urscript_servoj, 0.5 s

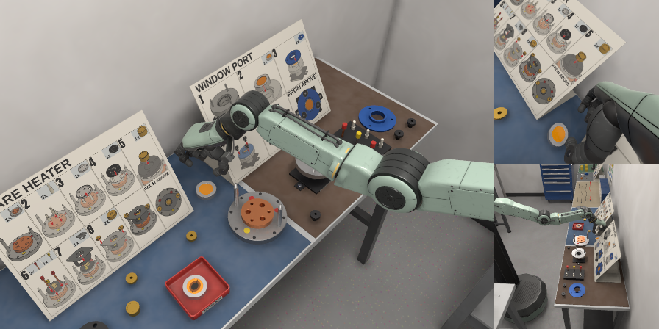R joints -24 57 41 7 -61 -12, 810 377 975, 0 0 -100, 82 57 0, 38, tips 19 17 138, 20 95 139, 8 53 90, -13 48 79. Torso joints 676. Camera 90 686 1899, 55 -34 -76, -53 -85 0
servoj([-0.4258, 0.9887, 0.7075, 0.1287, -1.0622, -0.2106])
rq_move(171)
set_thumb([0.019, 0.017, 0.138])
set_index([0.020, 0.095, 0.139])
set_middle([0.008, 0.053, 0.090])
set_ring([-0.013, 0.048, 0.079])
set_torso([0.676])

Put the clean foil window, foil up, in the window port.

servoj([-0.4263, 0.9898, 0.7239, 0.1274, -1.0789, -0.2075])
set_index([0.020, 0.095, 0.140])
set_torso([0.626])
